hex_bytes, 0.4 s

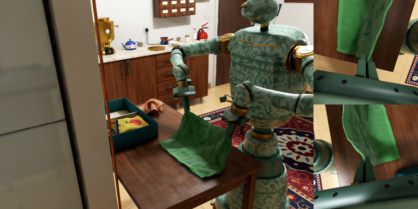R 131 584 1310, 10 87 -48, -87 -15 -46, 3. L 282 584 1028, -23 97 12, 88 15 45, 3. Base. Camera 1520, -2 38 92, 100 5 0

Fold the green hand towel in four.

7A262A8C28D680687FFFF7DB9D68D470E7FC7C5FA1800800800
